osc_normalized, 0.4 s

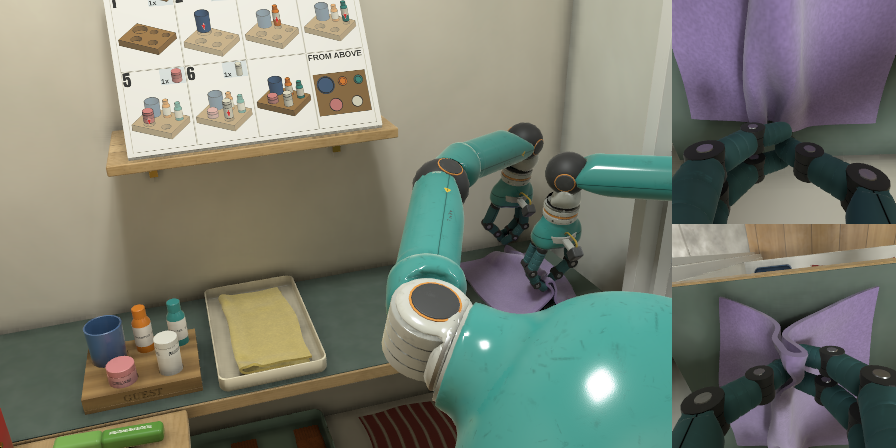R 536 60 65, 17 6 -98, -44 90 -3, 0, tips 0 -3 142, 12 15 144, -12 12 146. L 720 149 62, 16 14 -98, -45 89 6, 0, tips 0 2 140, 12 -3 142, -12 -2 143. Base. Camera -610 146 703, 88 25 -42, 24 -97 -6

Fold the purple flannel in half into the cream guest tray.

[-0.015, 0.006, 0.218, 0.089, -0.263, -0.002, 1.00, 0.000, 0.007, 0.000, 0.000, -0.006, -0.002, 0.000, 0.000, 0.000, -0.017, 0.022, 0.208, 0.240, -0.159, -0.001, 1.00, 0.000, 0.101, 0.075, 0.000, -0.072, 0.057, 0.000, -0.070, 0.056, 0.000, 0.000, 0.000]
